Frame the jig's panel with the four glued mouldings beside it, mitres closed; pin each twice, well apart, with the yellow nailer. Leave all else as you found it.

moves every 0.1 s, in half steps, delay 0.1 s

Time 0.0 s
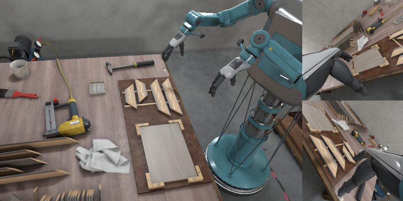C545 R548703543500600500415500448096t515488623i521606624m504606625e625669598 L585667441500600500585500552096t515512623i521394624m504394625e652629397

hold
B503501498
B511505492
B521510484
B532515476
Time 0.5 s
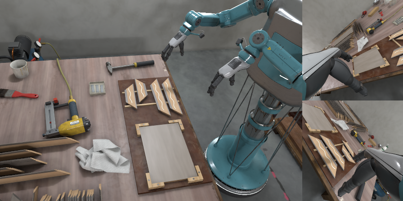C545 R547703543500600500414500449096t515488623i521606624m504606625e625669597 L583667441500600500586500550096t515512623i521394624m504394625e650629396

B541519469
B548522464
B554524460
B558526458
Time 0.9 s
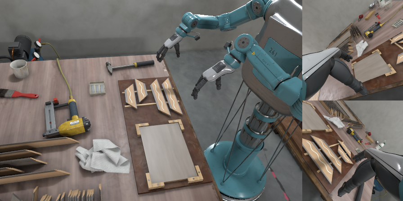C545 R540703540500600500409500458096t515488623i521606624m504606625e623669587 L565667434500600500591500542096t515512623i521394624m504394625e630629385

B559526456
B558526457
B555525459
B550522462
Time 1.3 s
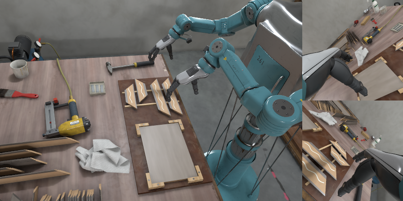C545 R529703536500600500404500471096t515488623i521606624m504606625e618669572 L540667428500600500596500529096t515512623i521394624m504394625e599629370

B544519467
B536516473
B526512480
B515508488
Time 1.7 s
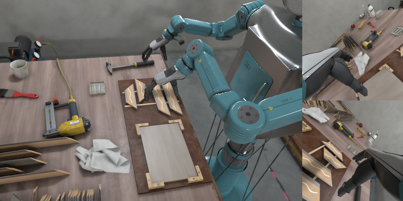C545 R521703534500600500402500480096t515488623i521606624m504606625e613669561 L522667426500600500598500520096t515512623i521394624m504394625e573629363

hold
hold
hold
hold
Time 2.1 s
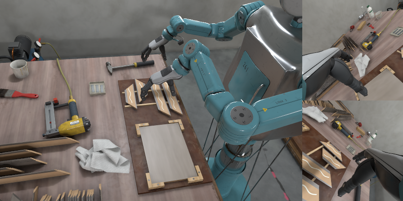C545 R521703534500600500402500481096t515488623i521606624m504606625e612669559 L521667426500600500598500519096t515512623i521394624m504394625e568629361

hold
hold
hold
hold
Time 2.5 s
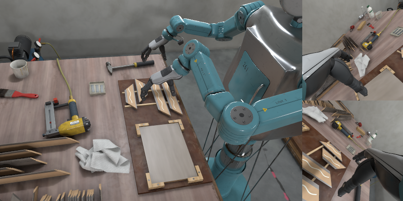C545 R521703534500600500402500481096t515488623i521606624m504606625e612669559 L520667426500600500598500519096t515512623i521394624m504394625e568629361

E510498
E535495
E564490
E584487
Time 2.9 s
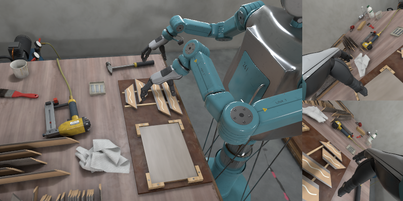C545 R521703534500600500402500481096t515488623i521606624m504606625e612669559 L520667426500600500598500519096t515512623i521394624m504394625e568629361

E583487
E561490
hold
hold
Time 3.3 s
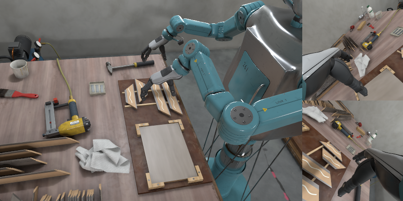C545 R521703534500600500402500481096t515488623i521606624m504606625e612669559 L520667426500600500598500519096t515512623i521394624m504394625e568629361

hold
hold
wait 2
R502504494t500501500i500499500m500499500 L500502496508500503500t500499500i500501500m500501500
R503508488t500506501i500494501m500493500 L501504492518500505500t500494501i500506501m500507500
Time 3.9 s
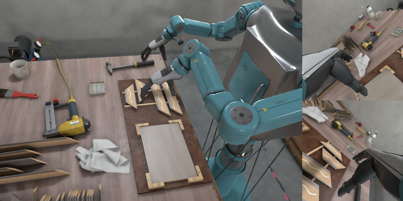C545 R521703534500600500402500481096t515488623i521606624m504606625e612669559 L520667426500600500598500519096t515512623i521394624m504394625e568629361

R505512482500500502500t500511501i500488501m500488500 L503506486528500506500t500489501i500511501m500512500
R508512478t500515501i500486501m500488500 L503508484534500506500t500485501i500514501m500512500
R508514476t500512500i500489500m500488500 L503508484537500509500t500488500i500511500m500512500
R506516478500500502500t500509501i500496501m500497500 L501508486537498509500t500491501i500505501m500503500
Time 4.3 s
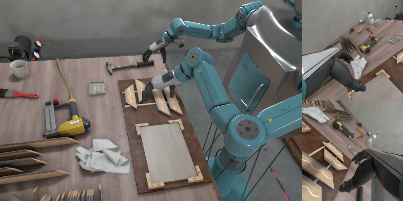C545 R522706531499600500402499481082t515498624i521594626m504596625e613671557 L520668424496598518598500519082t515502624i521405626m504404625e573635352

R506516478t500501500i500499500m500499500 L501508486535498508500t500499500i500501500m500501500
R508516478500498502500t500504500i500498500m500499500 L501508486535500508500t500496500i500502500m500501500
R508516478t501516499i500490500m500494500 L501508486537500509500t500500499i500502499m500503500
R506516478t500500499i500501500m500498500 L501510486538500507500e551530459
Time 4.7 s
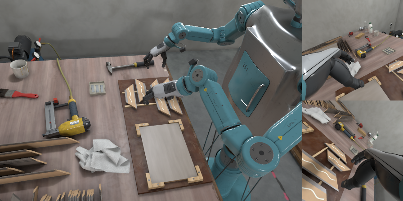C545 R523709526498600500402498481070t515506625i521589626m504592625e615673555 L520669422491590543598501519070t516494625i521411626m504409625e582643342

R506516478t500496500i500502500m500499500 L501510488535500508500e551528465
R506516476498500502500 L501510488535500508500i500499500e550530471
R506516478 L503510488537498509500e552532476
R508516478 L501510486537498509500
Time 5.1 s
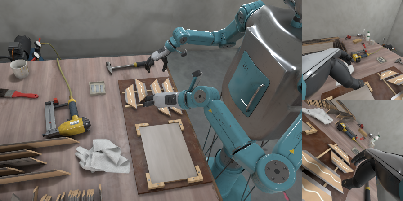C545 R524712522497600500402497480067t515507624i521588626m504589625e616675552 L520671421486575565598501520068t515494624i521412625m504411625e592649335

R506514478500498502500 L501510488535500508500
R506516478 L501512488535500508500
R508518478 L501512490537500509500
R508516478 L501512488538500507500
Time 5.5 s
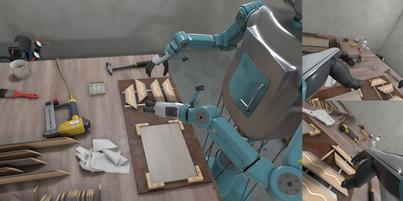C545 R525716517496600499402496479068t515506625i521589626m504589625e617678549 L520672419482554582598501520068t516494624i521412625m504411625e602655331

R506516478500500502500 L501512490538498507500
R506516478 L501512490535498508500
R506516478 L501512490535500508500
R506516478 L501510490535500508500
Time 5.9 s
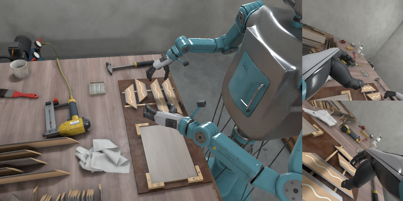C545 R526719512495600499402495479068t515506625i521589626m504589625e619680546 L521673417480529593598500521068t516494624i521412625m504411625e610662331

R505514482500500502500 L501510492532498508500
R505512484 L500508494526498506500
R505508488 L500506496520500503500
R503506492 L498506498514500503500
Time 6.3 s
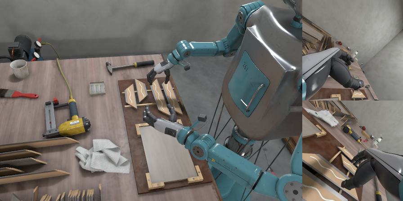C545 R527722508494600499402494479068t515506625i521589626m504589625e620682543 L521674415478507597598500522068t516494624i521412625m504411625e613665333

L498502500
hold
hold
hold
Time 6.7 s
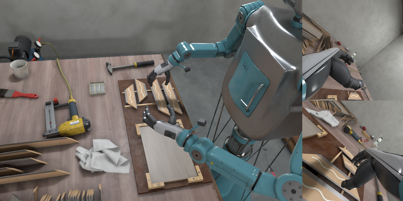C545 R528723507494600499402494479068t515506625i521589626m504589625e620682542 L520675415478500598598500522068t516494624i521412625m504411625e613666333

L500502500
R500510500e498508504 L500512500e498510498
R500528500e497522508 L500528500e498526498
R500544500e497534508 L498544500e496540496
R498548500e498540506 L498548500e496544496
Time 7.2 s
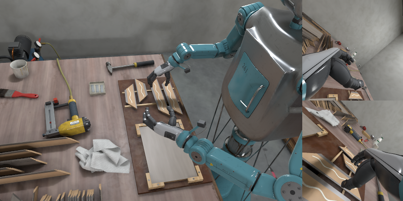C545 R528726507494600499402494479068t515506625i521589626m504589625e620684543 L521678415478500598598500522068t516494624i521412625m504411625e613668333

R500546500e498540506 L500544500e498544496
R500532500e497534508 L502532500e500542496
R500514500e498518506 Le500524496
Re500504504 L500502500
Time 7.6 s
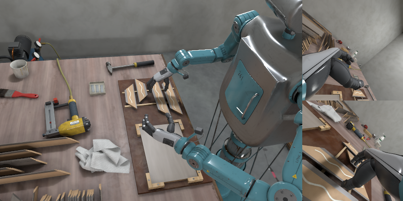C545 R528735507494600499402494479068t515506625i521589626m504589625e620692544 L520687415478500598598500522068t516494624i521412625m504411625e612678332

R500500500500498500500
hold
hold
hold
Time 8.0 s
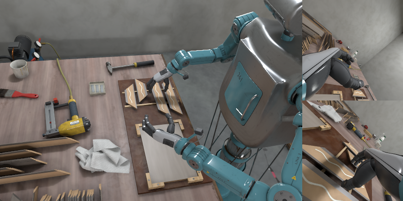C545 R528735507494600499403494478068t515506625i521589626m504589625e619693545 L520687415478500598598500522068t516494624i521412625m504411625e612678332

hold
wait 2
R501504490t500503500i500497500m500497500
R503510482
R503518486
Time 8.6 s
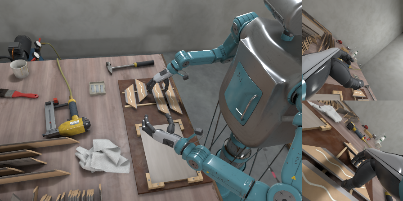C545 R528736506494600499403494479066t515506625i521587626m504587625e619693544 L520687415478500598598500522068t516494624i521412625m504411625e612678332

R500524496t500503500
R500522500t500510500i500495500m500497500
R500516500t500501500i500500499m500499500
R500510500t500498500
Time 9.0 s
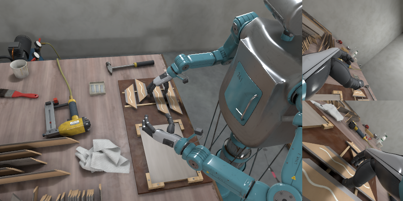C545 R528740505494600499403494478057t515512625i521584626m504585625e620694542 L520687415478500598598500522068t516494624i521412625m504411625e612678332

Ri500502500m500501500
R500502500
R500502500t500498500
hold
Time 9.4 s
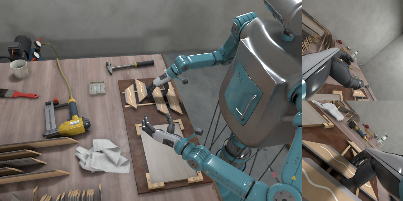C545 R528741505494600499403494478061t515509625i521585626m504585625e620695542 L520687415478500598598500522068t516494624i521412625m504411625e612678332

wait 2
Rt500504500i500495500m500495500
Ri500490500
Ri500496500m500495500
Rt500504500i500495500m500495500
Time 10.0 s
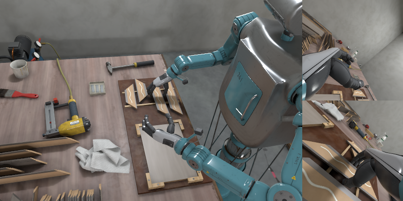C545 R528741505494600499403494478054t515512625i521579626m504581625e620695542 L520687415478500598598500522068t516494624i521412625m504411625e612678332

Rt500501500i500499500m500499500
Rt500505499i500495499m500499499
Rt500509499i500494499m500498499
Rt500510499i500493499
Rt501511499i500492499m500496500
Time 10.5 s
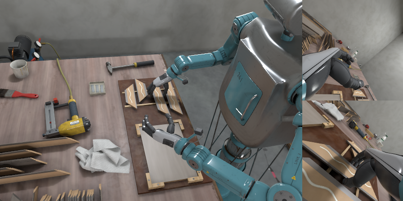C545 R528741505494600499403494478051t515513624i521578625m504579625e620695542 L520687415478500598598500522068t516494624i521412625m504411625e612678332

Rt501511499
hold
hold
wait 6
R500496500
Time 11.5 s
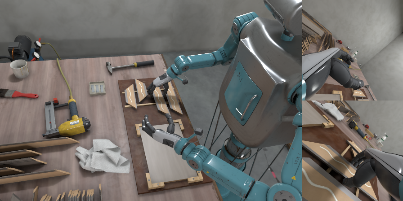C545 R528741505494600499403494478050t515513624i521577625m504579625e620695542 L520687415478500598598500522068t516494624i521412625m504411625e612678332

R500492500
R500486500
R500480500
R498460498496498500500
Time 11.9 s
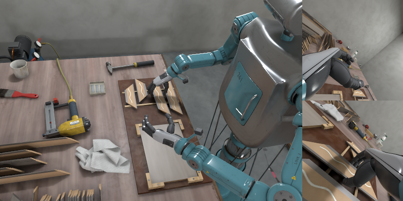C545 R528739505494600499403494479050t515513624i521577625m504579625e620694542 L520687415478500598598500522068t516494624i521412625m504411625e612678332

R499444490492498497500
R496442470482500495500
R492448449470500492500
R490454439463500489500
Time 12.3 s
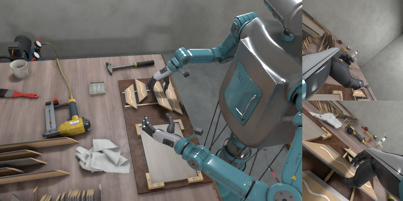C545 R527728500496599490402494479050t515513624i521577625m504579625e617693544 L520687415478500598598500522068t516494624i521412625m504411625e612678332

R490458437463500489500
R490462437463500491500
R490462437461500491500
R490464439461500491500
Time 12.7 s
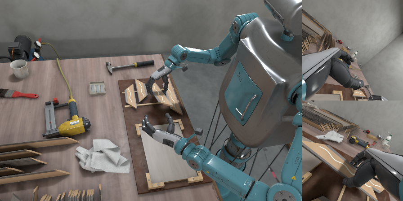C545 R525720486503593463402495480050t515513624i521577625m504579625e611696540 L520687415478500598598500522068t516494624i521412625m504411625e612678332

R490466439463498489500
R492466437463498489500
R492466437463500491500e487518457
R490470437463500491500
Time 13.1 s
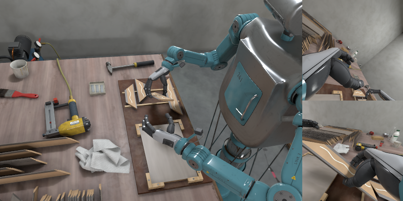C545 R523712472509579439402496480050t515513624i521577625m504579625e606698534 L520687415478500598598500522068t516494624i521412625m504411625e612678332

R490472437463500491500
R490474437461500491500
R492478437463500489500
R492482435463500489500 L500500500502500500500
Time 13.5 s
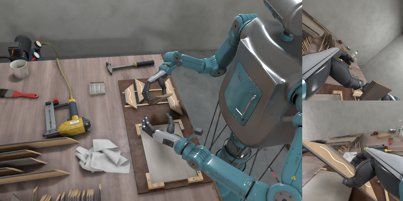C545 R521705458514558420402497481050t515513624i521577625m504579625e604702525 L520687415478500598598500522068t516494624i521412625m504411625e612678332

R493484433463500491500e495508460
R490484435463500491500e490504477
R490486435463500491500t502511499i499492499m500496499e485500489
R492488435463500489500e483498491
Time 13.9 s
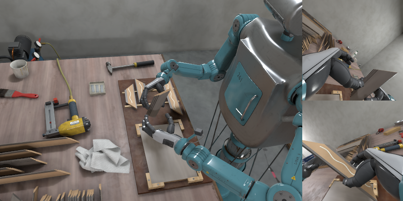C545 R519701443517534407402499481050t515513624i521577625m504579625e602703517 L520687415478500598598500522068t516494624i521412625m504411625e612679332

R492488435463500489500e481498487
R494488443466502492500e483498485
R495490454474502494500e487500481
R496494466482500495500e491500483
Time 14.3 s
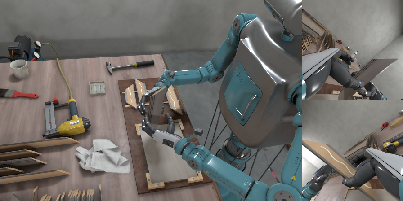C545 R518697431518508402402500482050t516513624i521577625m504578625e597703514 L520687415478500598598500522068t516494624i521412625m504411625e612678332

R498496478486500497500e493500487
R499498488
hold
hold
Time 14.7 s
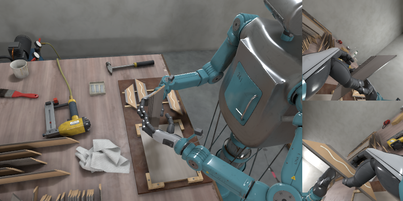C545 R517696426518500402402500482050t516513624i521577625m504578625e596703512 L520687415478500598598500522068t516494624i521412625m504411625e612678332

hold
hold
L495498514498502500500t500497500i500502500
L490496525496502500500t500492501i500505501m500502500
L488498533t500497500i500502500m500501500
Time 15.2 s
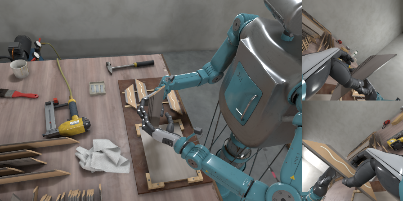C545 R517696426518500402402500482050t516513624i521577625m504578625e596703512 L520687417479500598598500521066t516493624i521412625m504411625e611679333

Rt500511499 L492500532t499500500i500501500m500503500
L494500524m500502500
L497502516
L497502508t500501500
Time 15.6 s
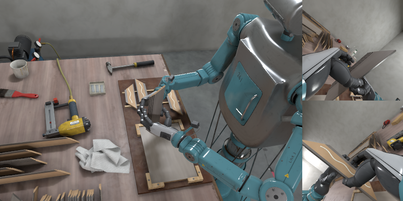C545 R517696426518500402402500482050t515513624i521577625m504578625e596703512 L518687423479501598598500521062t515491624i521414625m504414625e610683338

hold
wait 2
Lt500494500i500505500m500506500
Li500511500m500511500
Lm500507500
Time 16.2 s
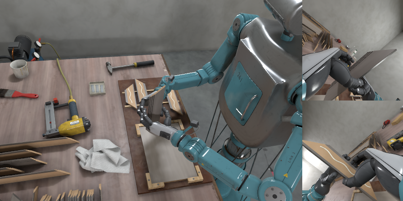C545 R517696426518500402402500482050t515513624i521577625m504578625e596703512 L518687423479501598598500521061t515491624i521415625m504415625e609684339

Lt500501500i500505500m500505500
Lt500497500i500501500m500501500
Lt501491499i500503499m500502499
Lt501485499i500506499m500503499
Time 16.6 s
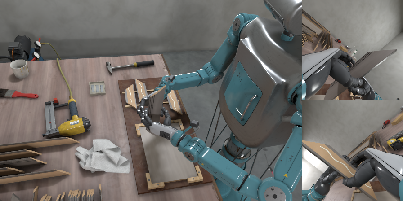C545 R517696426518500402402500482050t515513624i521577625m504578625e596703512 L518687423479501598598500521052t515489624i521422626m504422626e609684339

Lt501485499i500507499m500504499
Li500509499m500506499
hold
hold
Rt500506500i500496500m500498500 Lt501486498
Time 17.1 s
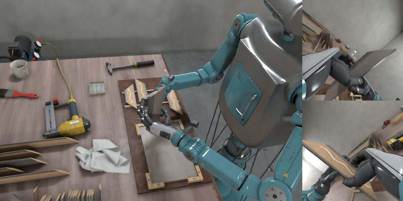C545 R517696426518500402402500482051t515512624i521578625m504578625e596703512 L518687423479501598598500521050t515487624i521423625m504422625e609684339

Rt501500500i500500501m500499500
Rt500499500i500501500m500501500
Rt500498500i500502500m500502500
Rt500498500i500502499m500503500
Rt500497500i500503500m500503500
Rt500493500i500509500m500508500
Rt500495500
Rt500497500
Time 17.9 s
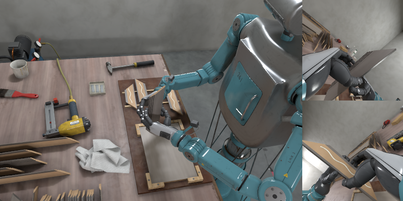C545 R517696426518500402402500482060t515508625i521582626m504583625e596703512 L518687423479501598598500521050t515487624i521423625m504422625e609684339

hold
hold
hold
R497500516e497498516 L505500488498500500500
R491502541e496494534 L510500469496500500500
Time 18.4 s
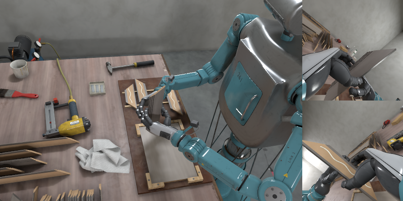C545 R517696426518500402402500482068t515505625i521588626m504588625e596703512 L518687423479501598598500521050t515487624i521423625m504422625e609684339

R494506564508500501500 L517504463486500497500
R507514577520500505500 L522510477474500494500
R517522577532500508500 L524514494466500494500
R523524572535500508500 L522514498462498493500
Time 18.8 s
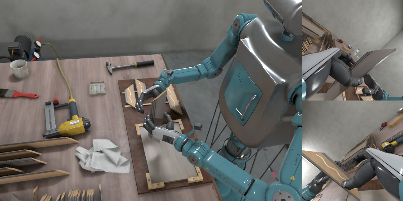C545 R517698438518507402402500482068t515505625i521588626m504588625e596701522 L521689417479512597598500521050t515487624i521423625m504422625e613681334

R523526566537500509500 L518516497462498493500
R526528562537500509500 L516518495462498493500
R526528562539500511500 L517518493462498493500
R526526562539500511500 L517520493463498491500
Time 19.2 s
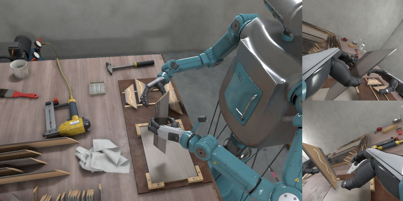C545 R522705453516534407402499482068t515505625i521588626m504588625e600695538 L525693416479538590598502522049t515487624i521423625m504422625e617683335

R524526560537500509500 L514524495463500491500e486490495
R524528560537500509500 L514526495462500493500e484492497
R526530560539500509500 L516530495462498493500e486498503
R526528560539500509500 L518534499462498493500
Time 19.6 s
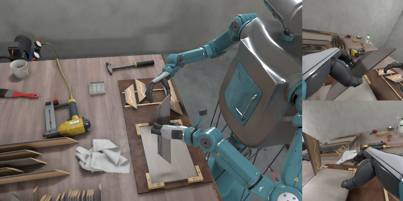C545 R527711466513559421402498482068t515505625i521588626m504588625e605689550 L529699414481562576597503522049t515487624i521423625m504422625e615682334

R526528560537500509500 L520536503462498493500
R526530560537500509500 L522540506463500491500
R526530558539500509500 L525542510463500491500
R526530558539502509500 L527544514462498493500
